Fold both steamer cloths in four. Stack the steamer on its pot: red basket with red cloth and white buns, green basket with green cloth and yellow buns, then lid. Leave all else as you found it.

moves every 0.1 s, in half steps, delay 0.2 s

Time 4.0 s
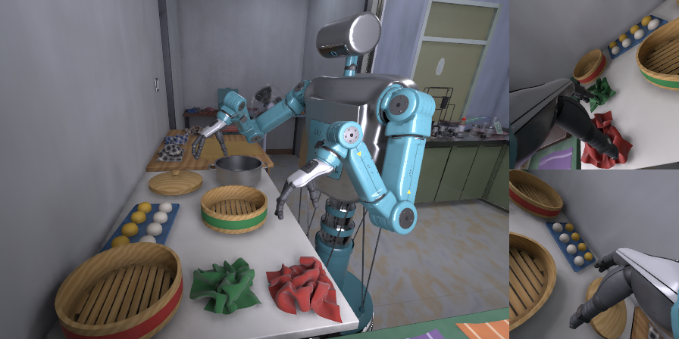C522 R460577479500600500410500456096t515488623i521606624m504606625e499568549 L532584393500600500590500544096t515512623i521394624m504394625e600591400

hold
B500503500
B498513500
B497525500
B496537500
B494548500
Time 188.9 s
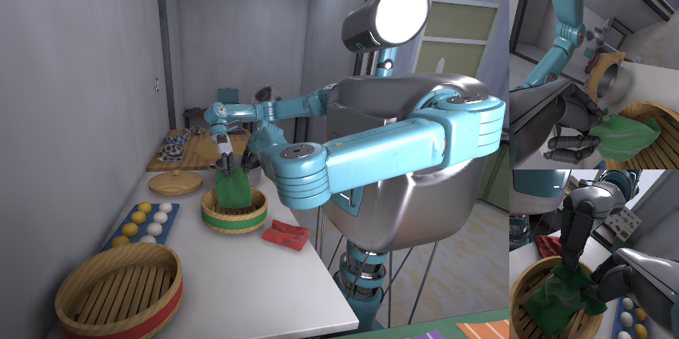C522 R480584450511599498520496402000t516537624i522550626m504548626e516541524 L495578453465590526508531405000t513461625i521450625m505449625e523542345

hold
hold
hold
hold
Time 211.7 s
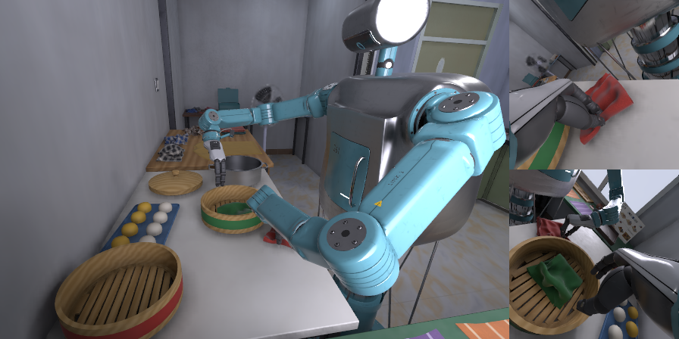C522 R471591453501600495529495404058t515510624i521583626m504583625e515542522 L525622412504599510462510408000t516462626i522449626m504450627e542563324

hold
hold
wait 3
L500494500
L502484501
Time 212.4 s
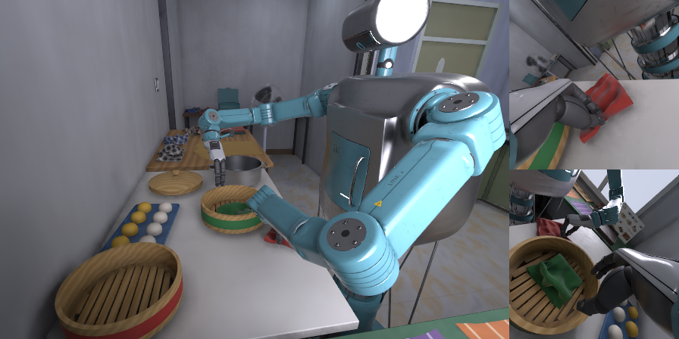C522 R471591452501600495529495404058t515510624i521583626m504583625e515542522 L525622412504599510462510408000t516462626i521450626m504451626e542563324

L500472500497500501500
L500466500
L500460500
L502460501497500501500
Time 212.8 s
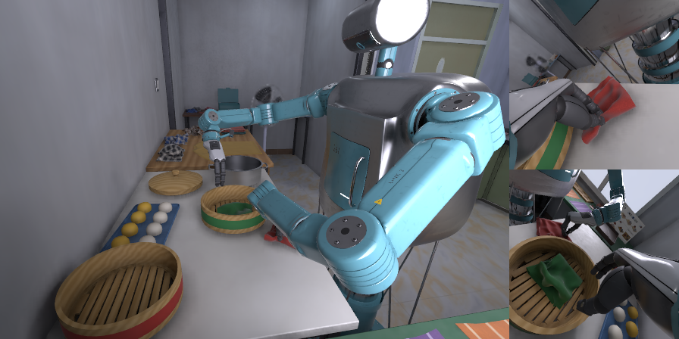C522 R471591452501600495529495404058t515510624i521583626m504583625e515542522 L525618412503600509462509408000t517461625i521450626m505453625e541562323

L502460501
L499462502
L500468500498500499500
L500476500
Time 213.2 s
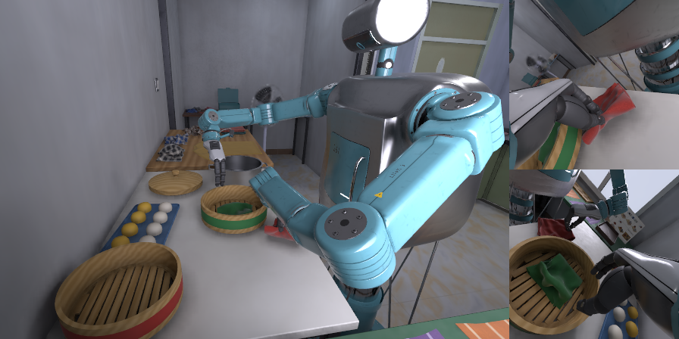C522 R471591453501600495529495404058t515510624i521583626m504583625e515542522 L525610412503600507462508408000t517461625i521450626m505454625e539558322

L500486500
hold
hold
hold
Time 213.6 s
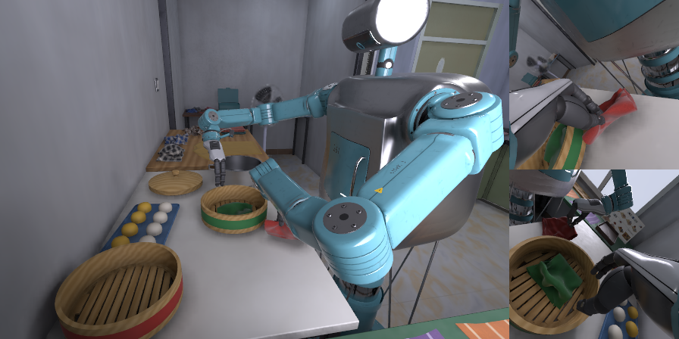C522 R471591453501600495529495404058t515510624i521583626m504583625e515542522 L525606412503600507462507408000t517461625i521450626m505454625e538556322

hold
L500488500e492488499
L500476500499500502500
L498466499497498501500
L497460497
L497456497498496499500
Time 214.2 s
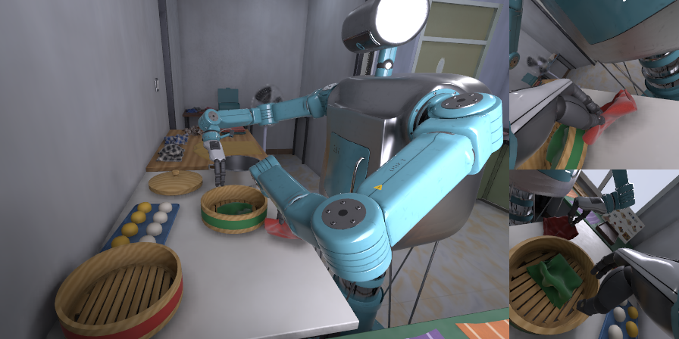C522 R471591452501600495529495404058t515510624i521583626m504583625e515543522 L525603412502600506461507408000t517461625i521450626m505454625e537554321

L494454493497492501500
L491454490497490501500
L487456484497488501500
L484460482500484500500
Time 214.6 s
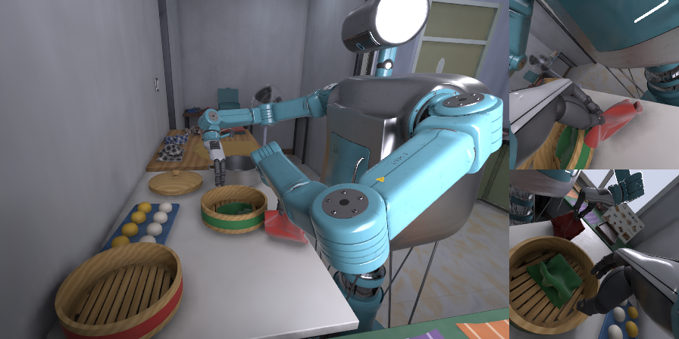C522 R471591453501600495529495404058t515510624i521583626m504583625e515543522 L524595411502600505465505407000t517461625i521450626m505454625e535549320

L483466479500482500500
L485472480500484500500
L486478483498486499500
L490488489
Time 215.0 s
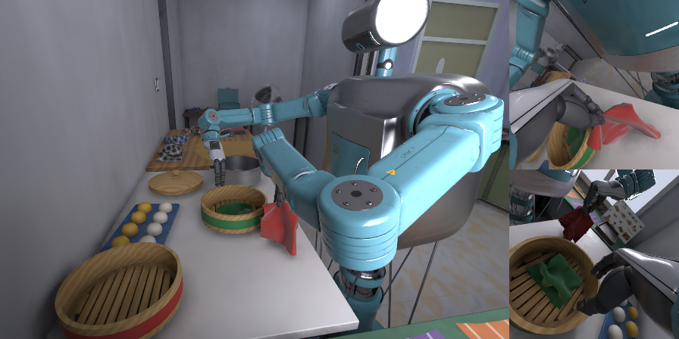C522 R471591452501600495529495404058t515510624i521583626m504583625e515543522 L521586407501600504475504403000t517461625i521450626m505454625e536545316

hold
L500500500
hold
hold
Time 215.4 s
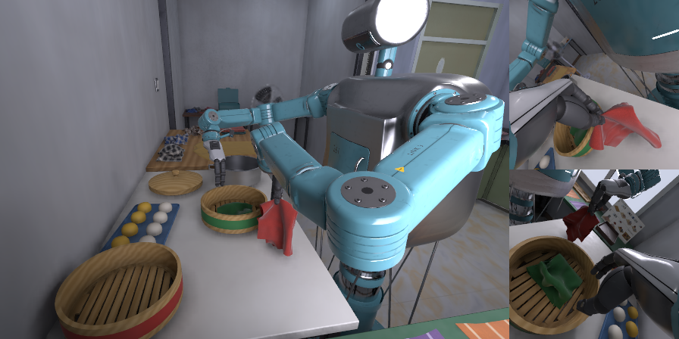C522 R471591452501600495529495404058t515510624i521583626m504583625e515543522 L519583405501600503481504402000t517461625i521450626m505454625e537543314

hold
hold
hold
hold
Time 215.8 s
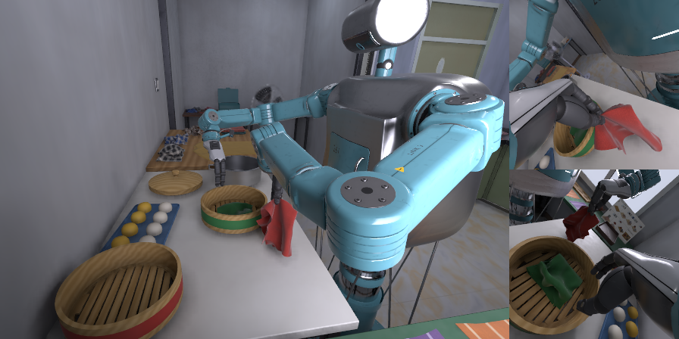C522 R471591452501600495529495404058t515510624i521583626m504583625e515543522 L519583405501600503481503402000t517461625i521450626m505454625e537543314

hold
hold
hold
hold
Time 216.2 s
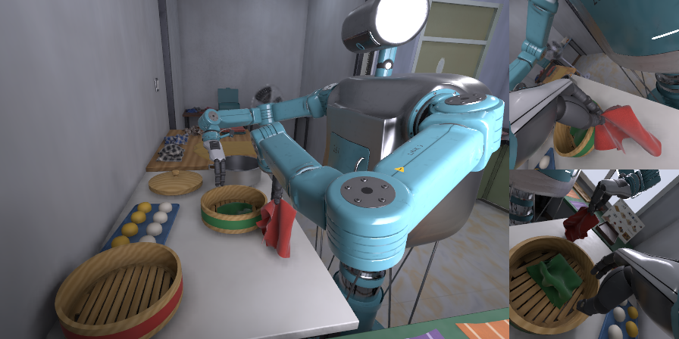C522 R471591452501600495529495404058t515510624i521583626m504583625e515543522 L519583405501600503481503402000t517461625i521450626m505454625e537543314

hold
hold
hold
hold
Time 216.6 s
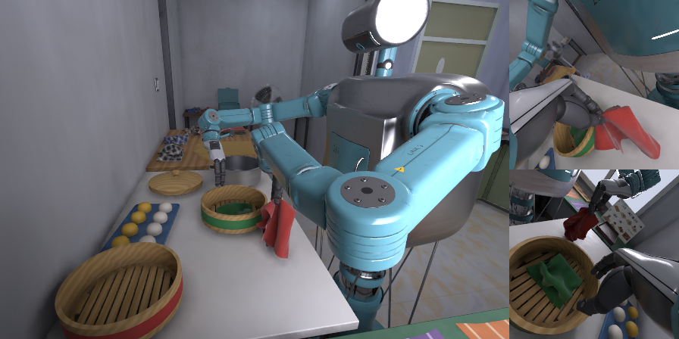C522 R471591452501600495529495404058t515510624i521583626m504583625e515543522 L519583405501600503481503402000t517461625i521450626m505454625e537543314

hold
hold
hold
hold
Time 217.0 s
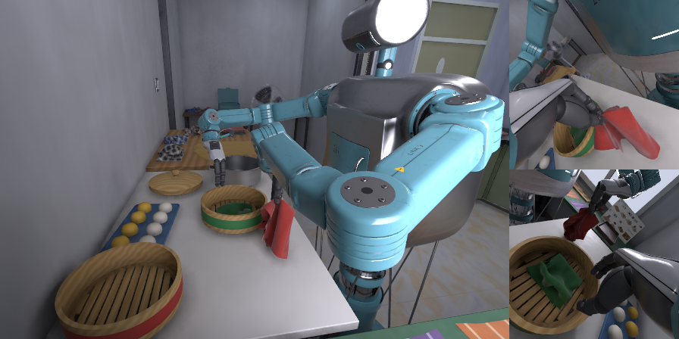C522 R471591452501600495529495404058t515510624i521583626m504583625e515543522 L519583405501600503481503402000t517461625i521450626m505454625e537543314

hold
hold
hold
hold
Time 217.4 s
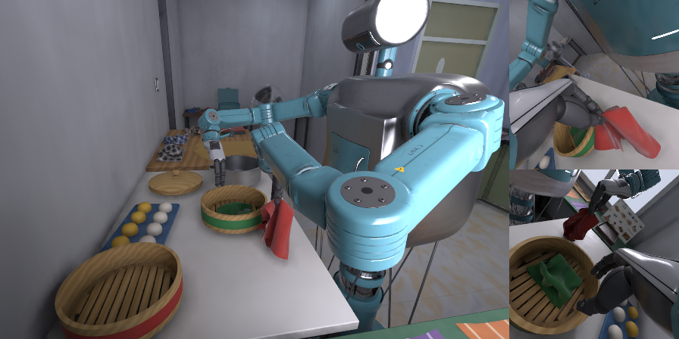C522 R471591452501600495529495404058t515510624i521583626m504583625e515543522 L519583405501600503481503402000t517461625i521450626m505454625e537543314

hold
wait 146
R499494497501506492500t500499500i500501500m500501500 L498492499500502500500
R499488493504510486500t500498500i500502500m500502500 L498484499500504500500
R498484490503512482500 L496478498500506500500
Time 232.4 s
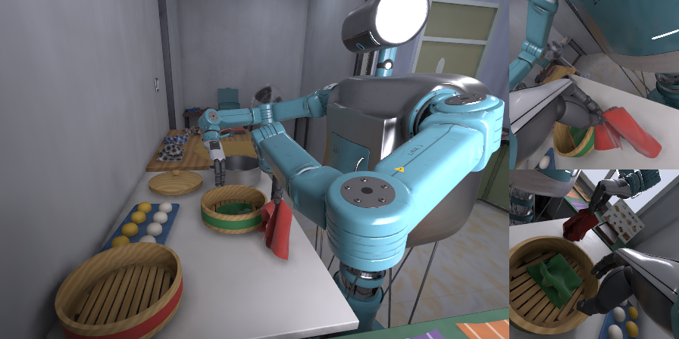C522 R471591452501600495528495404058t515510624i521583626m504583625e515543522 L519583405501600503481503402000t517461625i521450626m505454625e537543314

R500484491504514480500 L497478497500506500500
R500482489504516480500 L495476496500506500500
R501480487505516478500 L497474497500508500500
R500480485504516476500 L497472497500508500500e493480501
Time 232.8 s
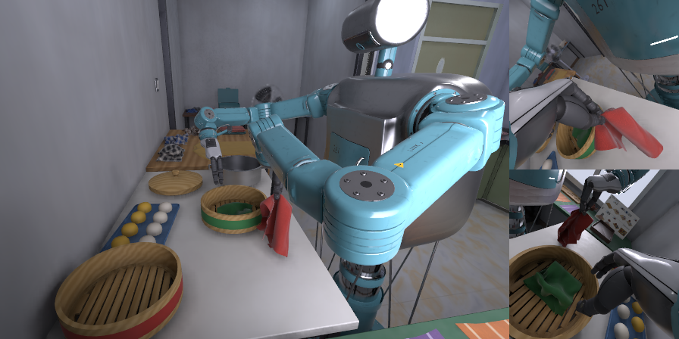C522 R471588451514599497518494402061t515509624i521585626m504585625e512542519 L519579404501600503477504403000t517461625i521450626m505454625e536541314

R501480483502518475500 L495472496500508500500e492478503
R502480481501520472500 L495470496500510500500
R502480479502520470500 L495466496500510500500
R503480477502520470500e487492484 L493464495500510500500
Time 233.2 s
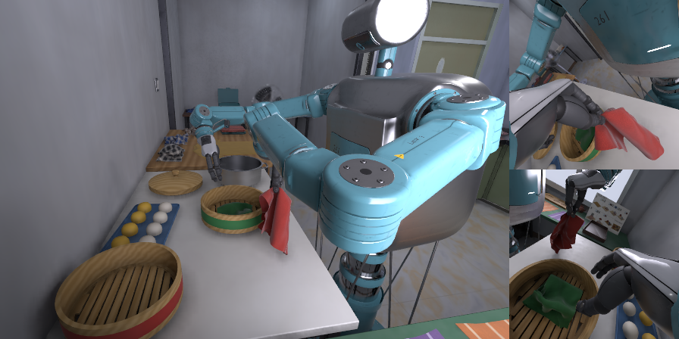C522 R472583447531595496505495400061t515509624i521585626m504585625e510541515 L518573403501600503471504404000t517461625i521450626m505454625e534537315

R506480476501522468500 L494464493500512500500
R507480475499522467500 L496462494500512500500
R507482473499522467500 L496462494500512500500
R510484472498522469500 L493464495500512500500
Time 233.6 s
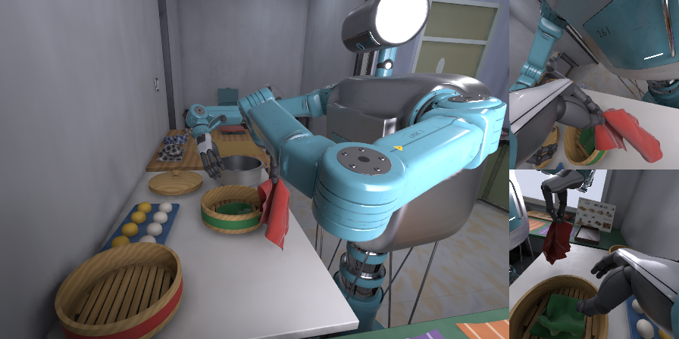C522 R474579442551586491489496401061t515509624i521585626m504585625e507540512 L517566402501600504463504407000t517461625i521450626m505454625e533534316

R510486472496522468500 L493466495500510500500
R513488471492522468500 L496466494498510499500
R514488469491522470500 L496466494498510499500
R515490470491522474500 L496470494500510500500
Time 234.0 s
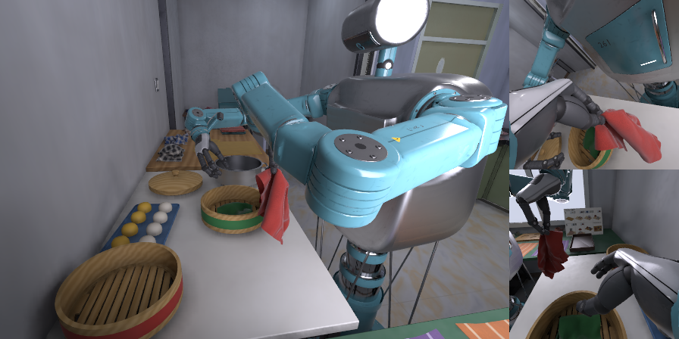C522 R476575436567572480473499404061t515509624i521585626m504585625e507542510 L516558401501600504456504410000t517461625i521450626m505454625e531531318

R513492471491520476500 L497472497500510500500
R512494472491518476500 L498474495500508500500
R514494473490516478500 L495476496500508500500
R513496475489516480500 L496480494500506500500e496482505
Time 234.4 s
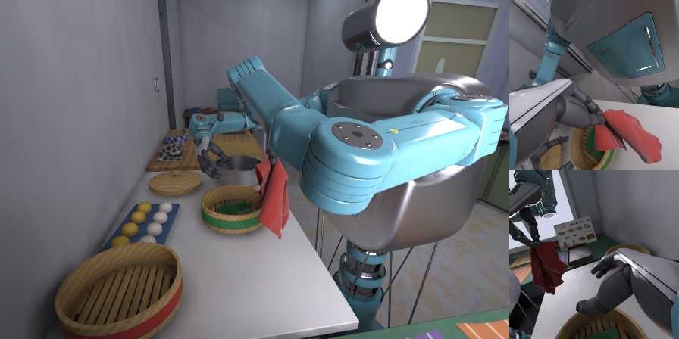C522 R479572429575557465459499409061t515509624i521585626m504585625e508545511 L515552400502600503450504414000t517461625i521450626m505454625e529528320

R513496475490516483500 L497480497500506500500
R512496477492514483500e511508509 L497482497500506500500
R511496479493512486500 L497484497500506500500
R507498488495508491500 L499490497
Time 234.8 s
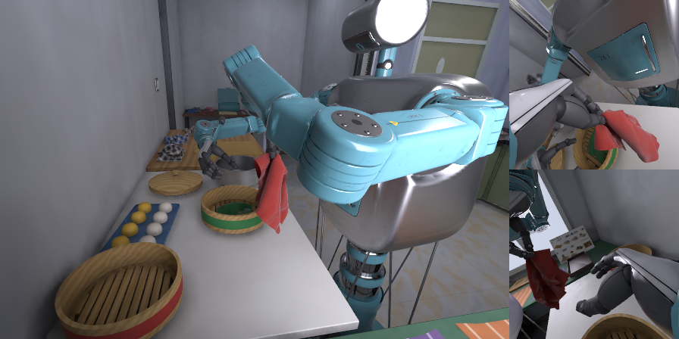C522 R482571423577543453449500414061t515509624i521585626m504585625e511549513 L514547399502600503446504416000t517461625i521450626m505454625e529524320

hold
hold
hold
hold
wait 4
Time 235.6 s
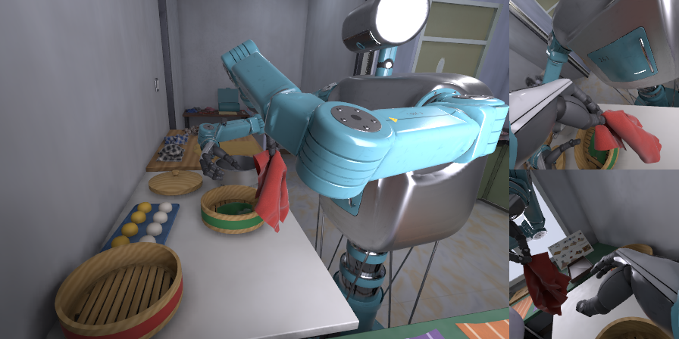C522 R483570421577538449445500417061t515509624i521585626m504585625e512550514 L514546399502600503444504417000t517461625i521450626m505454625e528523321

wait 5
R504498491498496499500t500497500i500503500m500503500 L500500500500506500500
R508496482499492497500t500494500i500506500m500506500 L500500500500514500500
R511494474499488497500 L500500500500520500500
R513494471501486498500 L498500499500524500500
R514492467498486499500 L500500500500526500500
R515490465498484499500 L500500500500528500500
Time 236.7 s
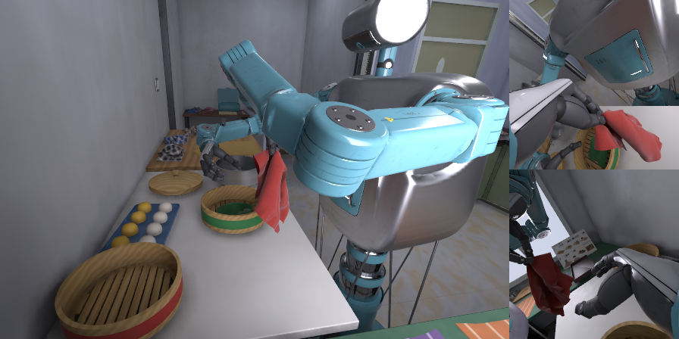C522 R485569418580536452449500414071t515504624i521590626m504590625e510550510 L514546399502600503438504422000t517461625i521450626m505454625e527523323

R515490465499484497500 L499500502500528500500
R514492469499486497500 L499500502500526500500
R512494472499488497500 L500500500497522501500
R510494478500490500500 L500500500497516501500
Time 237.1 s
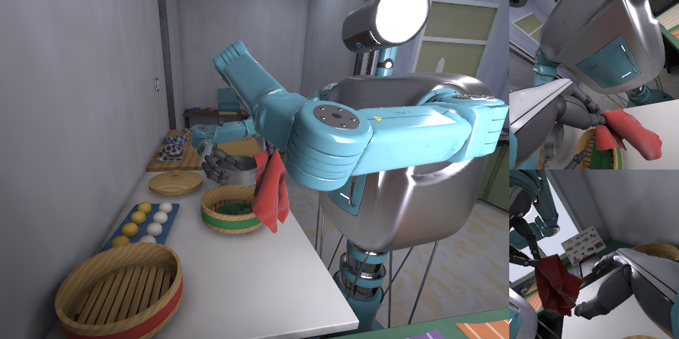C522 R488567412585535461459500409073t515503624i521591626m504591625e507551502 L514546399503600503424504436000t516461625i521450626m505454625e525524328

R507496488 L500500500500510500500
hold
L500500500500500500500
hold
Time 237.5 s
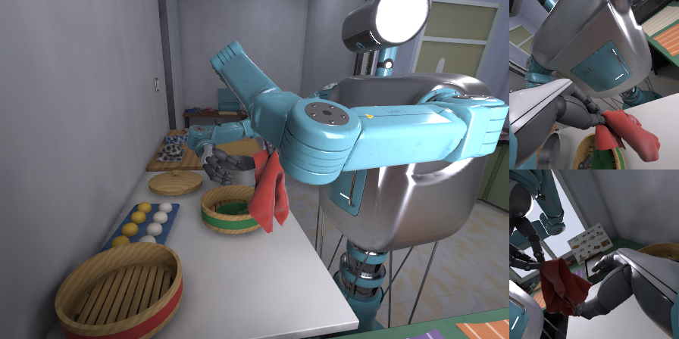C522 R490566407588534467465500406073t515503624i521591626m504591625e505551497 L514546399503600502416503445000t516461625i521450626m505454625e524523332

hold
hold
hold
hold
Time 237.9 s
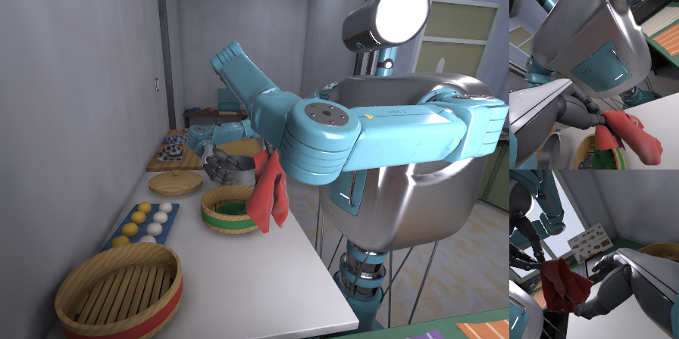C522 R490566407588534467465500406073t515503624i521591626m504591625e505551497 L514546399503600502416503445000t516461625i521450626m505454625e524523332

hold
hold
hold
hold
